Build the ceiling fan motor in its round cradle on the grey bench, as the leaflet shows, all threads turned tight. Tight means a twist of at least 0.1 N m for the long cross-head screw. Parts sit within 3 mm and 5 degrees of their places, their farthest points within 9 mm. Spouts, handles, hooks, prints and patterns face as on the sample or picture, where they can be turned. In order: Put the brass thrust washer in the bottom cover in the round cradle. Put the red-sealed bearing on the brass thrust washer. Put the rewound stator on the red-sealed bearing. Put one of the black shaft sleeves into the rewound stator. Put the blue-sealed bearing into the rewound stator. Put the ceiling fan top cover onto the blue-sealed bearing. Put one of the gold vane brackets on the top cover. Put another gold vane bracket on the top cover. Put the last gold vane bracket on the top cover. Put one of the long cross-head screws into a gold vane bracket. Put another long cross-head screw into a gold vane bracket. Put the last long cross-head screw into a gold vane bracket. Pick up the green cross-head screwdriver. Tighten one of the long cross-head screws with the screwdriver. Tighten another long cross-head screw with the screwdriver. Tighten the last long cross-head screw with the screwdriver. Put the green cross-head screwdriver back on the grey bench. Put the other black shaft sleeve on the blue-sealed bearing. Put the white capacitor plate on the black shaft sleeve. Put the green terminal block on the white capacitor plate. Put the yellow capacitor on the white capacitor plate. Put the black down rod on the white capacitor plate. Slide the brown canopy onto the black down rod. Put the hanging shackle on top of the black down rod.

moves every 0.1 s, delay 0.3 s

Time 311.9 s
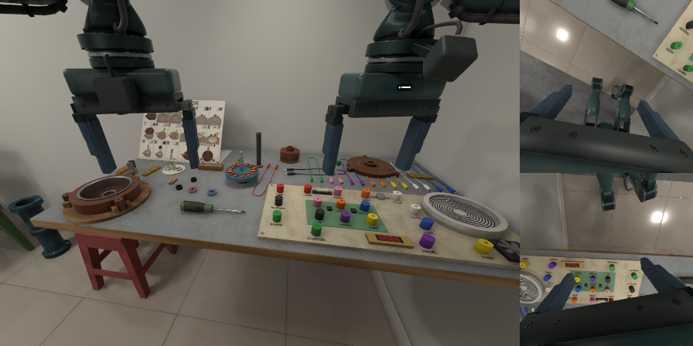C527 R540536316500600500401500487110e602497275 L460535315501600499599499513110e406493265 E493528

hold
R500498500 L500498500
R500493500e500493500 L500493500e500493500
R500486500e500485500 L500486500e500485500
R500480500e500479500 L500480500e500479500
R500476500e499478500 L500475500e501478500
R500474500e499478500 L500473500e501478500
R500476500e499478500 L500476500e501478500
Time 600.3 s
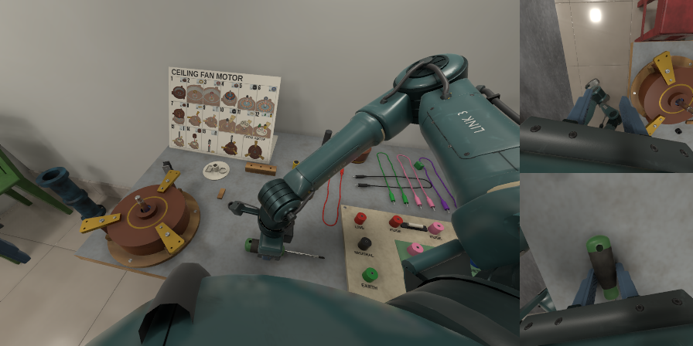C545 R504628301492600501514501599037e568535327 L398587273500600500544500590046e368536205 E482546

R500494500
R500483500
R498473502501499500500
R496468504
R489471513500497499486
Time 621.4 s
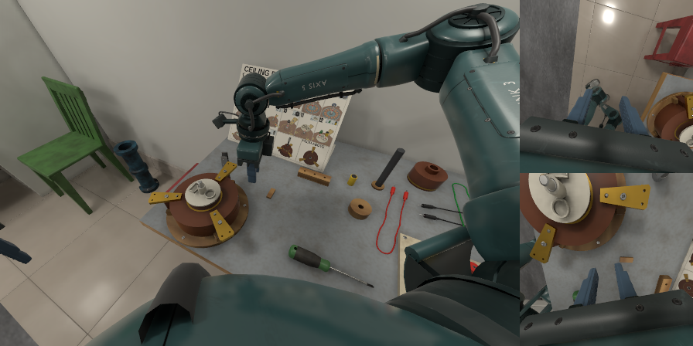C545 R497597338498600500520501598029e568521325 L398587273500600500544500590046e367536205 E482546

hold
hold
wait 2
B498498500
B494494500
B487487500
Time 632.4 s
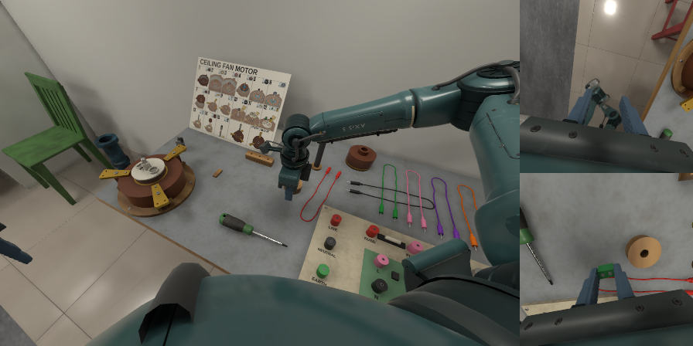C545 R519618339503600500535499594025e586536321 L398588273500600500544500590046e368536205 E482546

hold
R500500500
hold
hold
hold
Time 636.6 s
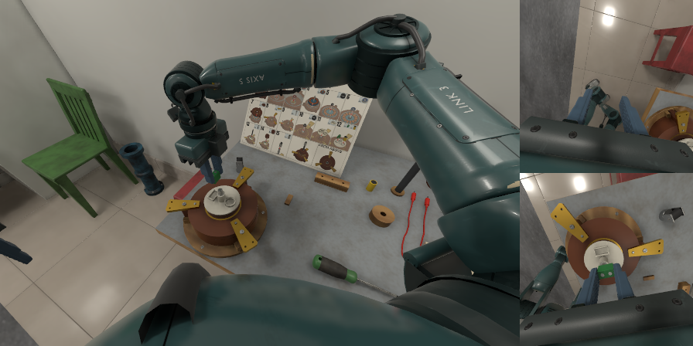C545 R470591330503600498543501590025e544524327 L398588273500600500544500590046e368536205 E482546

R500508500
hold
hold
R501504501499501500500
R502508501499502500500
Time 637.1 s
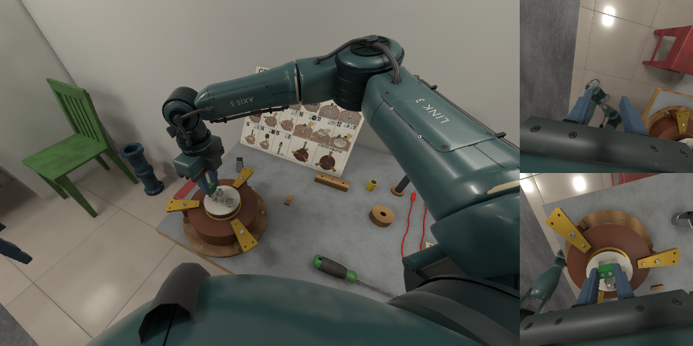C545 R468600330503600498544501590025e540529327 L398588273500600500544500590046e368536205 E482546

R501511501
R500512500
R500512499
R501512500
R501513500
R501516500
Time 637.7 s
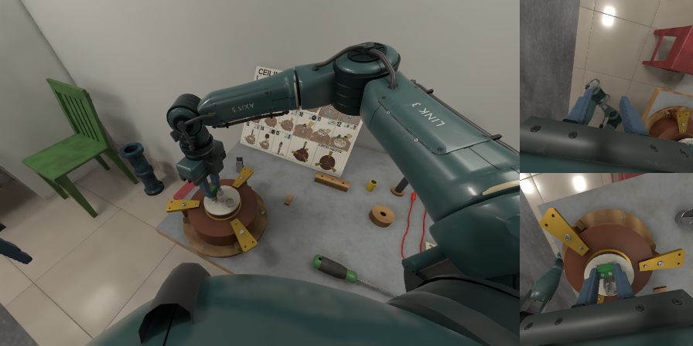C545 R468605330503600497546501589025e540532327 L398588273500600500544500590046e368536205 E482546

R501517500
hold
R501515500
hold
R501514500
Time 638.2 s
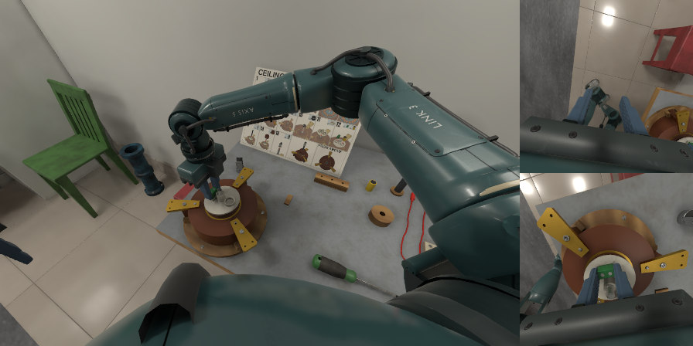C545 R468606330503600497546501589025e539533328 L398588273500600500544500590046e367536206 E482546

R501511500
R501506500
R501503500
R501501500499500499510
R501500500500500499508
R500500500500500500500
hold
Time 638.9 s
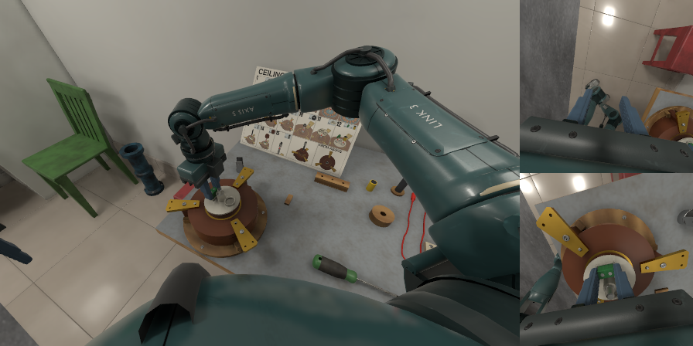C545 R468606330503600497546501589025e540533327 L398588273500600500544500590046e368536205 E482546

R500498501
R500489500
R501477500
R507468501
R516466503
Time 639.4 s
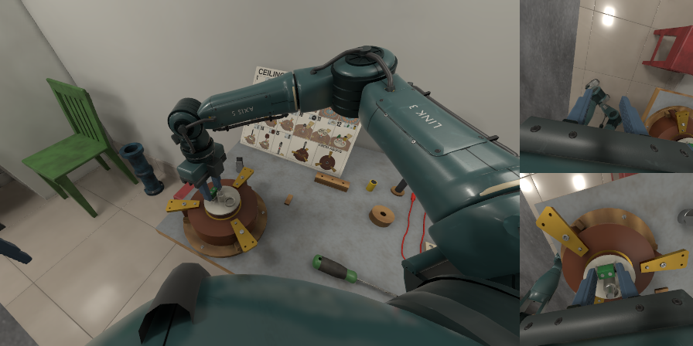C545 R468605330504600496546501589033e539533327 L398588273500600500544500590046e368536205 E482546

R532474506e533482500
R544485509500500500500
R551498510500500501500
R553508510
R554512510
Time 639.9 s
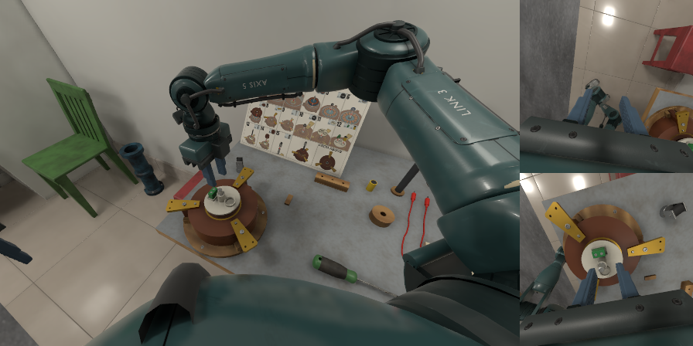C545 R475591331504600497546501589033e548525327 L398588273500600500544500590046e368536205 E482546

R554513510500500500500
R553512510
R553511510501500500500e546506483
R553510510e544505480
R554509510500500501500e545507476
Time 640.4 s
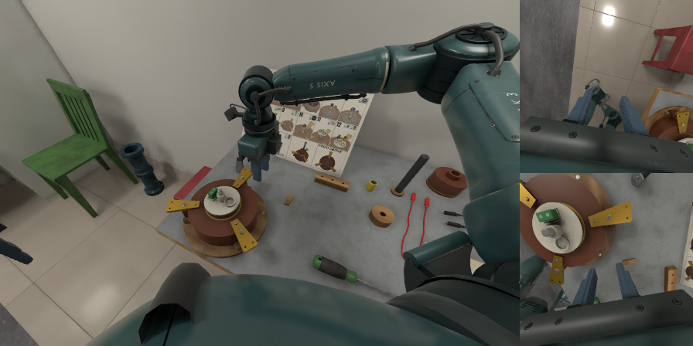C545 R503594337502600498546501589033e575527324 L398588273500600500544500590046e368536205 E482546

R553510510
R554510511
R553510510501499500500
R554510510
R554510510
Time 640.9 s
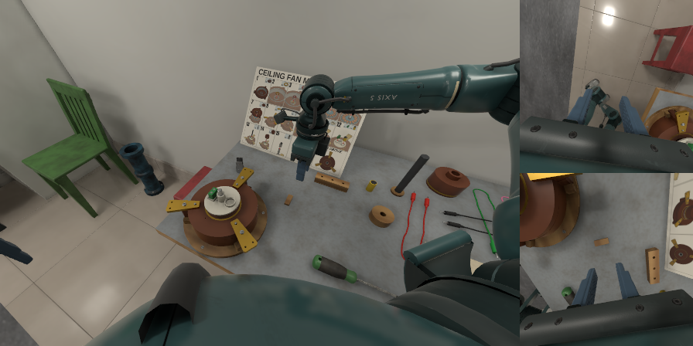C545 R531600343501600498546501589033e599531313 L398588273500600500544500590046e368536205 E482546

R554510511500500500500
R553509511
R553509510500500501500
R553510510
R551511510501500500500
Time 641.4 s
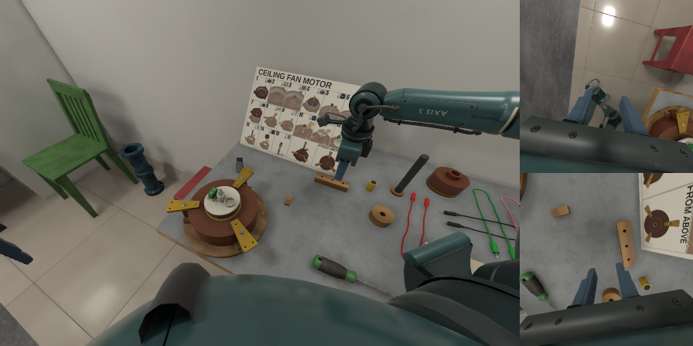C545 R560605348501600499545500589033e615537298 L398588273500600500544500590046e368536205 E482546

R544514509501500500500
R534518506
R519518503
R507516502
R501509501
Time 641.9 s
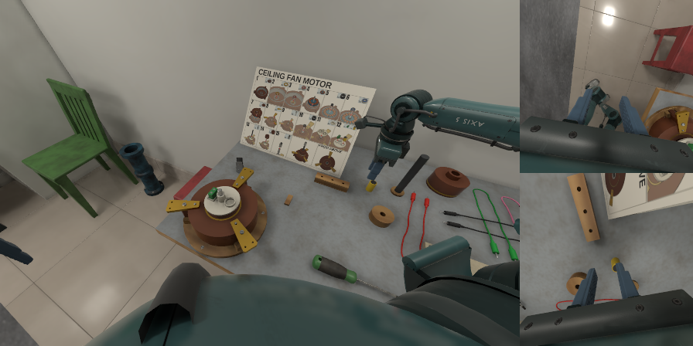C545 R587611354500600500545500589033e622540288 L398588273500600500544500590046e368536205 E482546

hold
R500500500
hold
R500501500
R500506500
R500511500
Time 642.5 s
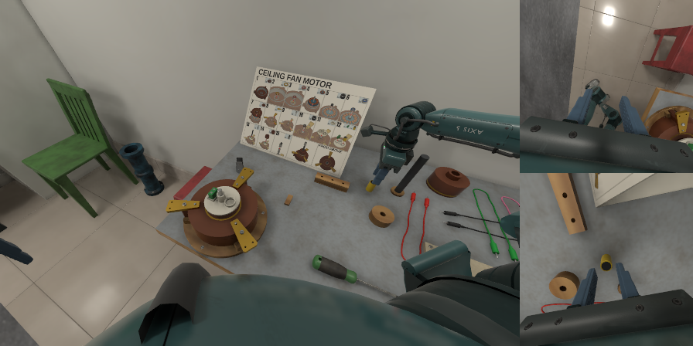C545 R592617355500600500545500589033e622541288 L398588273500600500544500590046e368536205 E482546

R500515500
R499516500501500500500
R499514500
R500509500
hold
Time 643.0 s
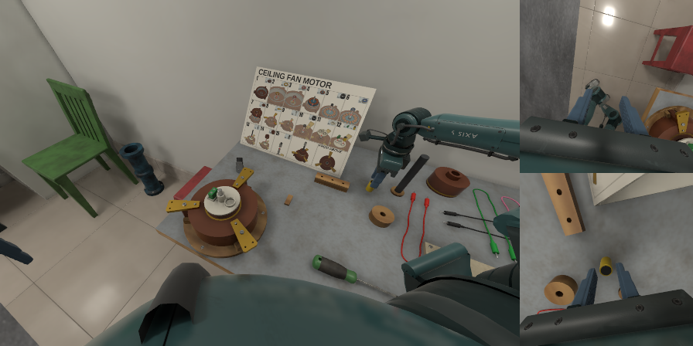C545 R593622355500600500545500589033e621542289 L398588273500600500544500590046e368536205 E482546

hold
R500500500500500500467
hold
hold
hold
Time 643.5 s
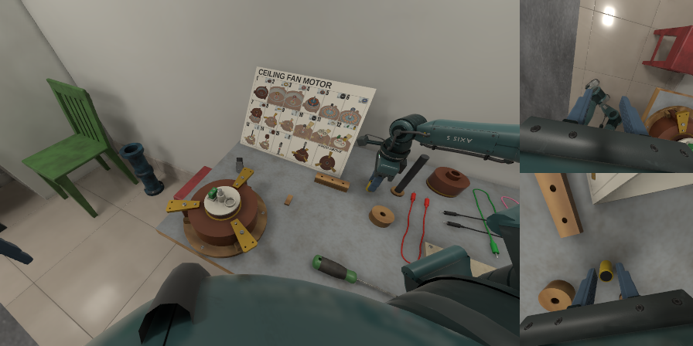C545 R592625355500600501545499589033e621542290 L398588273500600500544500590046e368536205 E482546

hold
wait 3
R499491499
R495482499
R483476496
R469475492500500501500
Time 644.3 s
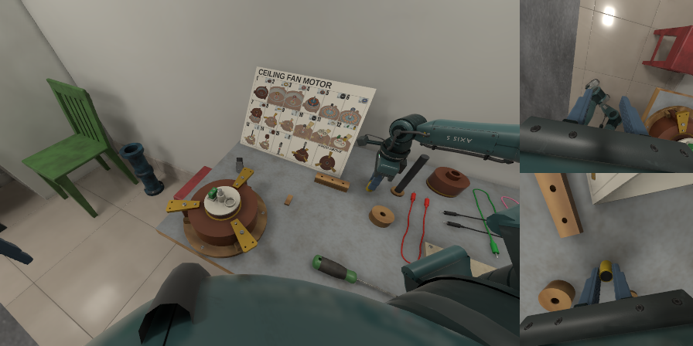C545 R592625355500600501545499589021e620542290 L398588273500600500544500590046e368536205 E482546

R458478489e497493505 Le501500500
R452482488e494493511
R449485487e491492514
R449488486500500501500e489493517
R448489486
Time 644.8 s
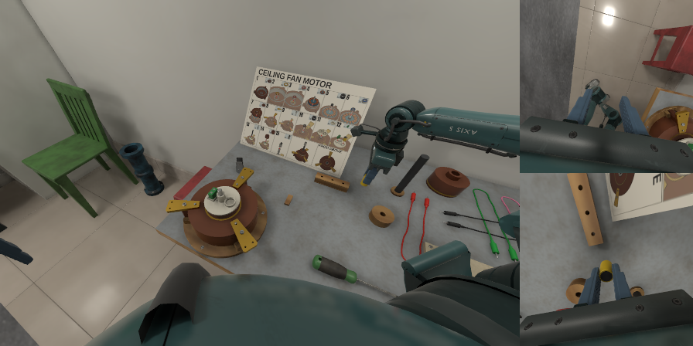C545 R581614352499600501545499589021e621540289 L398588273500600500544500590046e367536205 E482546

R449489486
R449489487500500501500
R449489487
R449489486e472488527
R448489486500500501500
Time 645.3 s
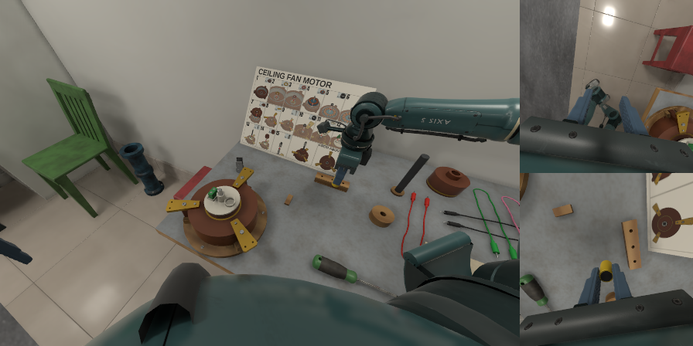C545 R554607344498600502545499589021e614536299 L398588273500600500544500590046e367536205 E482546

R449488487501500501500
R449489487
R449489486
R449489487500500501500
R449489487e457488518
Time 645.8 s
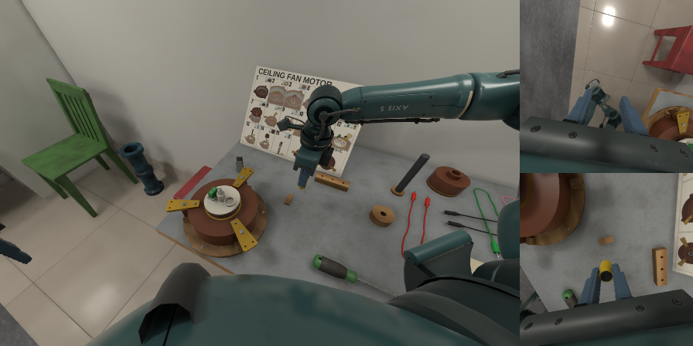C545 R526601337497600502545500589021e599531313 L398588273500600500544500590046e368536205 E482546

R449489487
R450489486501500501500
R451490487
R459497489500500501500
R469505492
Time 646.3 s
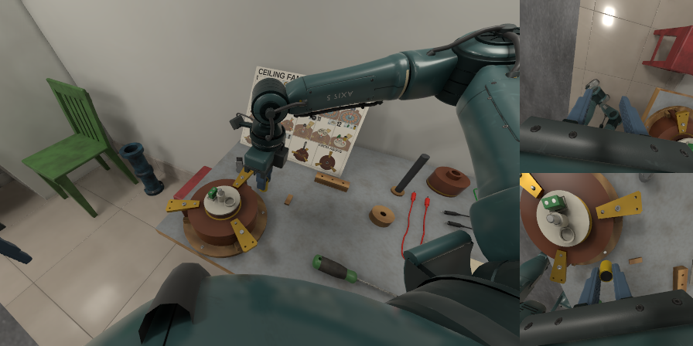C545 R499595330496600502545500589021e575526324 L398588273500600500544500590046e368536205 E482546

R483512495500500501500
R493513499
R499509500
hold
hold
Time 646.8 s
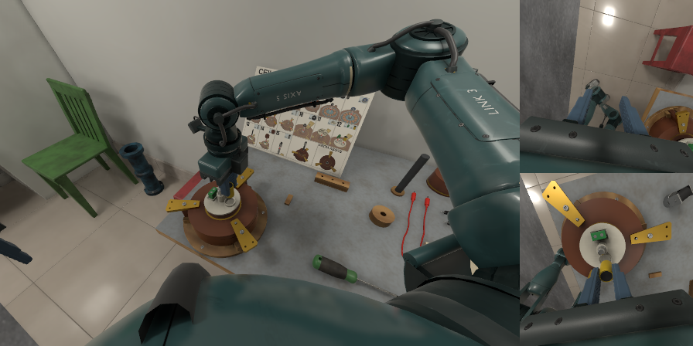C545 R480595324495600502545500589021e557526327 L398588273500600500544500590046e368536205 E482546

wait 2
R500504500500500501500
R500509500501500501500
R500512500
R499512500
R499513500e498504501
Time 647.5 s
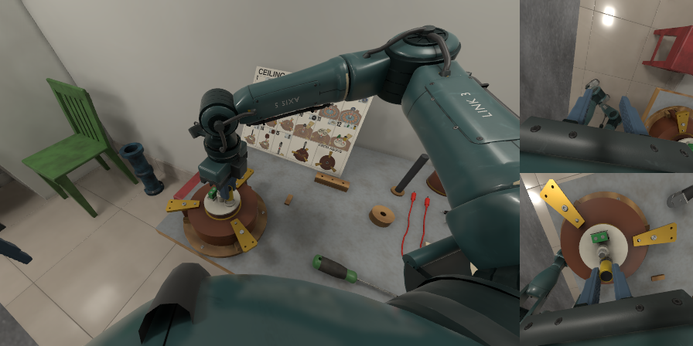C545 R480598324494600502545501589021e557527328 L398588273500600500544500590046e368536205 E482546

R500514500e498504501
R500517501e497506501
R500519501
R500516501
hold
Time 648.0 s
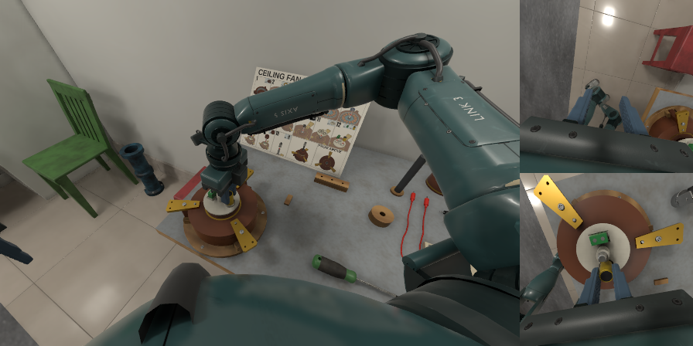C545 R479603324493600504545500589021e556529329 L398588273500600500544500590046e367536206 E482546

hold
R500511501
R500507501
R500503501
R500501501500500500510
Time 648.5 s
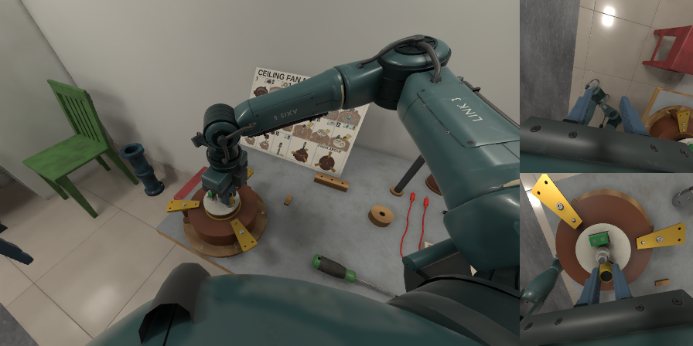C545 R479604325493600504545500589020e556530329 L398588273500600500544500590046e367536206 E482546

R500500501500500500509
hold
hold
R500498500
R500489500
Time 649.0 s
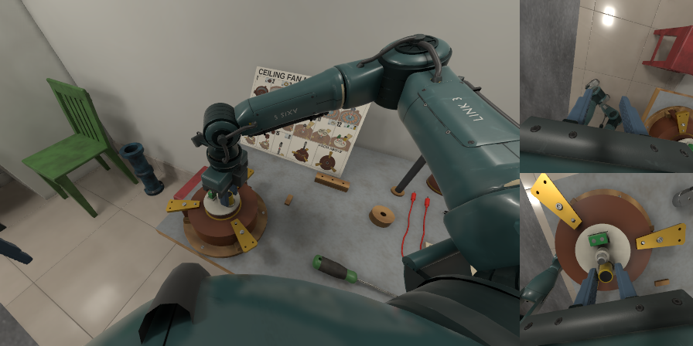C545 R480603324494600503545500589029e556529328 L398588273500600500544500590046e368536205 E482546

R502480499
R507475500
R516476503500500500506
R531482506
R545490509499500499500
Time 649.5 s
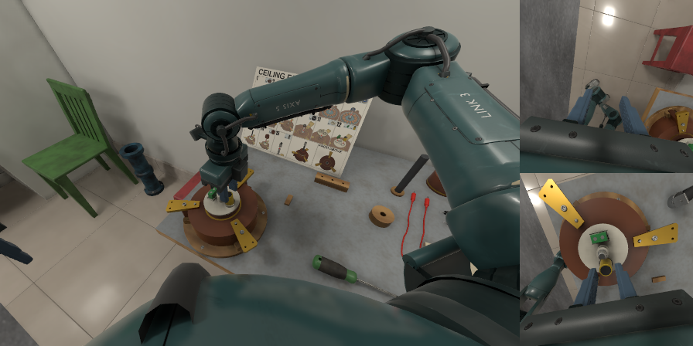C545 R480598324493600503545500589029e557527328 L398588273500600500544500590046e368536205 E482546

R552494510
R554496511e551500483
R553496511500500499500
R553496510
R554495510499500499500
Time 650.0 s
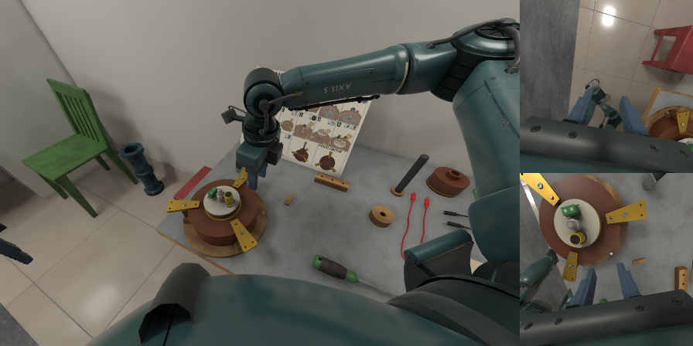C545 R500591328494600503545500589035e576525324 L398588273500600500544500590046e367536205 E482546

R554495510
R553495511499500498500
R552495511
R553495511
R553496511
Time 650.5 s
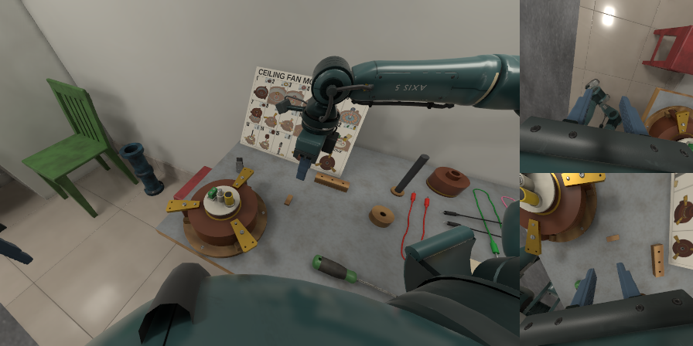C545 R529588334495600502545500589035e601528311 L398588273500600500544500590046e367536205 E482546

R554496511500500499500
R554495511
R553495511
R553495510499500498500
R553495510
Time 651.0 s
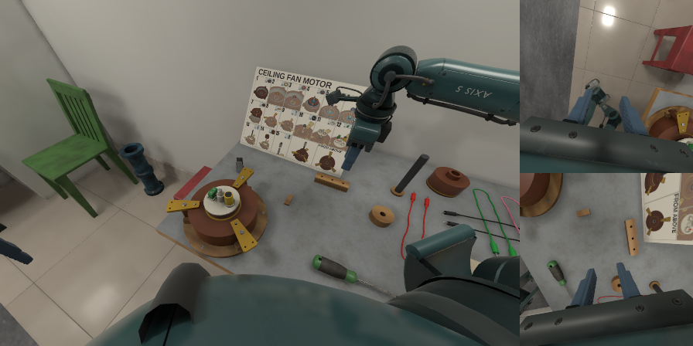C545 R561585341497600502545500589035e620536291 L398588273500600500544500590046e368536205 E482546

R553495511
R553495511
R554495511500500499500
R553495511
R550497510
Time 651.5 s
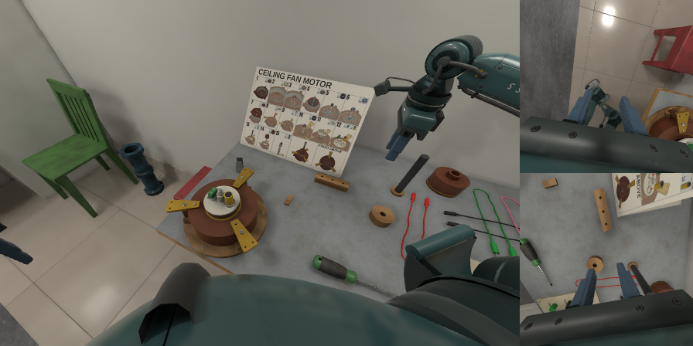C545 R586582346498600501545500589035e625539282 L398588273500600500544500590046e368536205 E482546

R541503508500500499500
R532509506
R518513504
R507514502500500499500
R501509501
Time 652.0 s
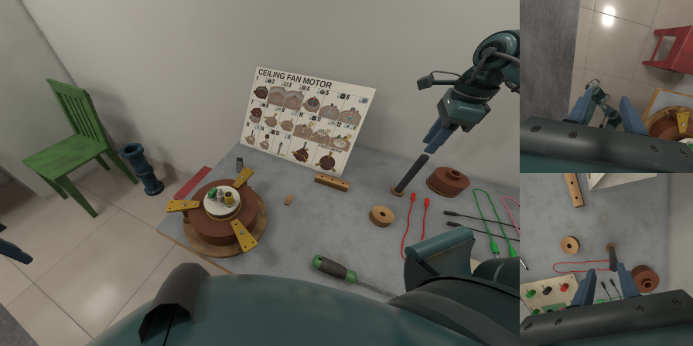C545 R611582351499600501545500589035e626541277 L398588273500600500544500590046e367536205 E482546

hold
R500500500
hold
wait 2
R500508500
R500517501
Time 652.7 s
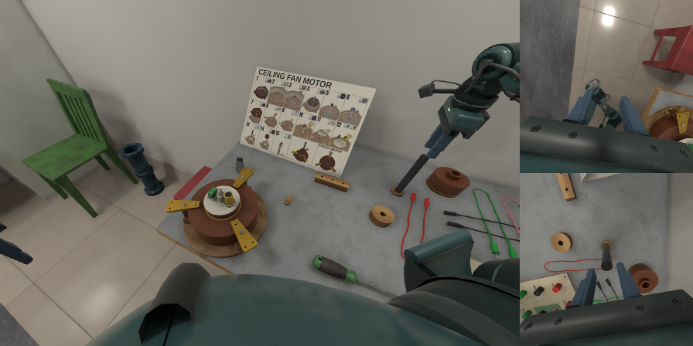C545 R615586351500600501545499589035e626541277 L398588273500600500544500590046e368536205 E482546

R500526501
R500530500
R500530500
R500528500
R499521500
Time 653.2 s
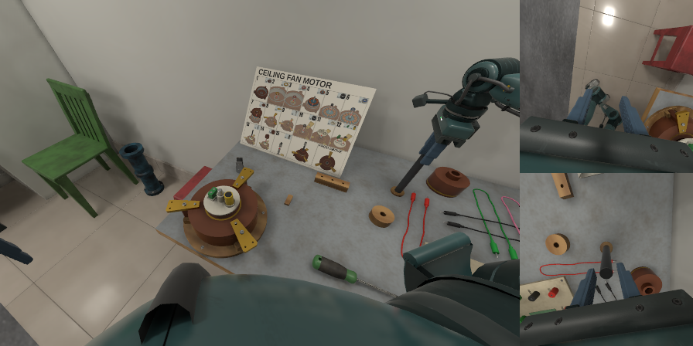C545 R615594352500600501545499589035e626541277 L398588273500600500544500590046e368536205 E482546

R499513500
R500506500500500500500
hold
hold
R500499500500500500465
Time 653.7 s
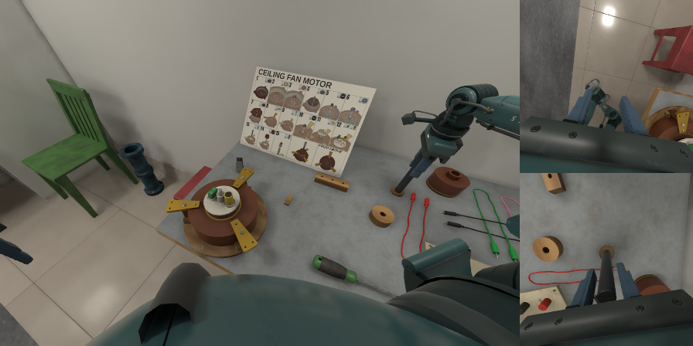C545 R614605352500600501545499589035e626542277 L398588273500600500544500590046e368536205 E482546

hold
hold
hold
hold
hold
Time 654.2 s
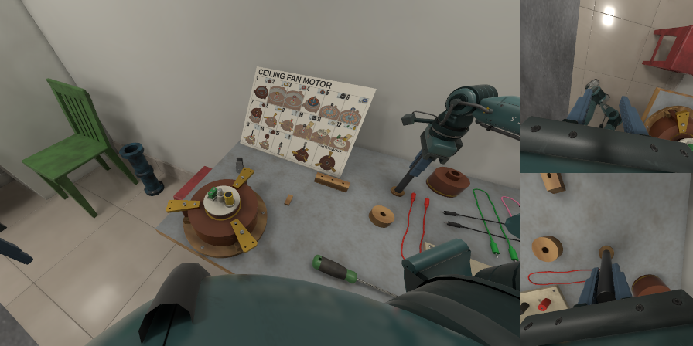C545 R615606352500600501545499589021e626542277 L398588273500600500544500590046e368536205 E482546

R500492500
R499484500
R494478499
R486476497
R471479495
R457484493
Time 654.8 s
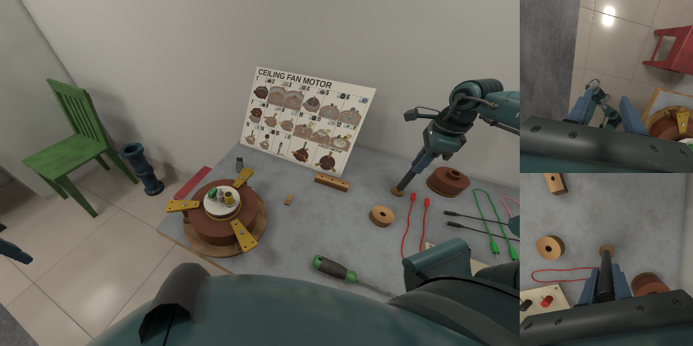C545 R614600352500600501545499589021e626541277 L398588273500600500544500590046e367536205 E482546

R449487492
R448488491
R448489491
R448488491
R448488491
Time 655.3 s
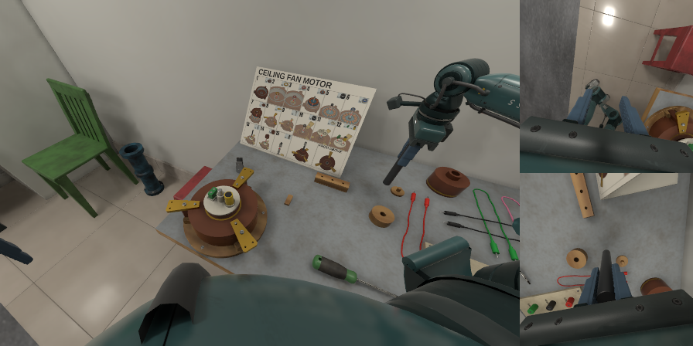C545 R595592348500600501545499589021e626541278 L398588273500600500544500590046e368536205 E482546

R448488492e487491523
R448489492e485490526
R449488492e482489528
R449489491e479489529
R448488491e476487530
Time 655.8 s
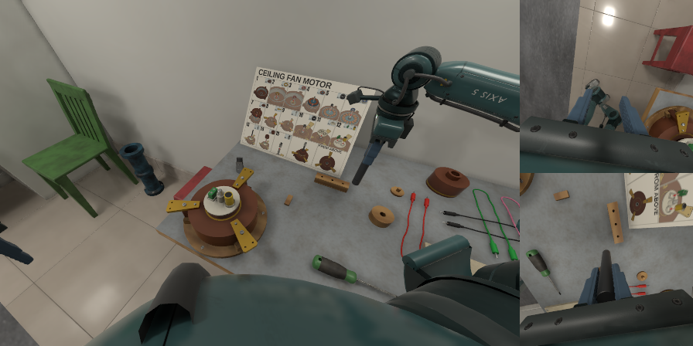C545 R567587344500600501545499589021e621539288 L398589273500600500544500590046e368537205 E482546

R448488491e473487530
R448488491e469486530
R449489492
R449488492
R449488491
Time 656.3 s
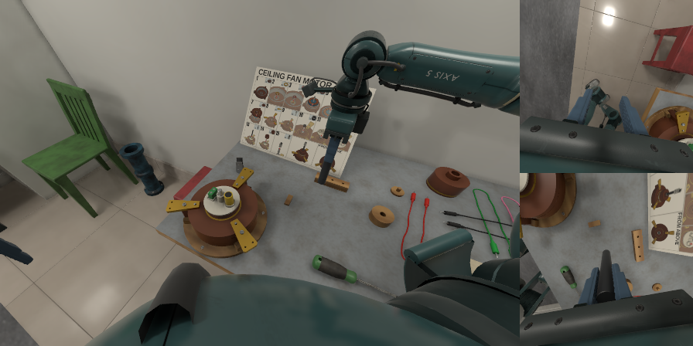C545 R539580339500600501545500589021e609532304 L398588273500600500544500590046e367536205 E482546

R449488491
R448489491e455485520
R449489491
R448488491
R448488491
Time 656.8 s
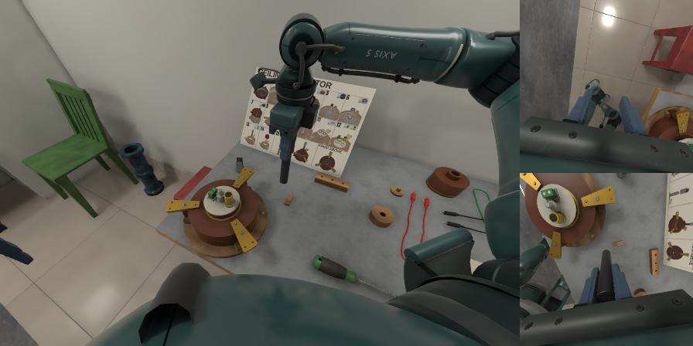C545 R512574334499600500545500589021e589525318 L398588273500600500544500590046e368536205 E482546

R449488492
R451490492
R459497493
R470505495
R484511497
